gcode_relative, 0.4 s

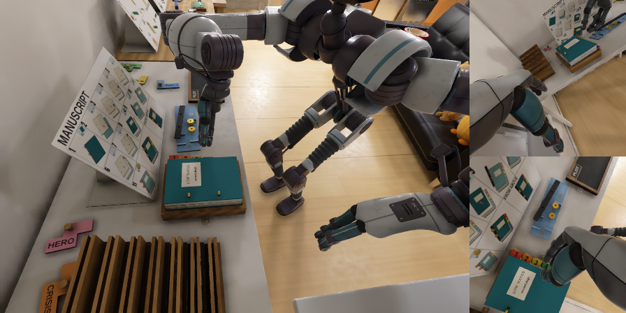R 634 50 122, 40 56 -72, -31 -66 -69, 16, tips 22 40 153, 30 76 154, 6 76 155. L 475 479 156, 0 0 -100, -92 39 0, 119, tips 22 14 152, 30 -130 154, 6 -130 154. Base. Camera 821 481 614, -37 -52 -77, -86 50 8

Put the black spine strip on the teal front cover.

T1 G91 G1 X1.5 Y-12.2 Z2.4 A-2.2 B1.2 C5.0 S30.7
T1 M100 (thumb) -1.1 -6.6 0.1
T1 M100 (index) -0.5 8.1 0.1
T1 M100 (middle) 0.0 8.9 1.0
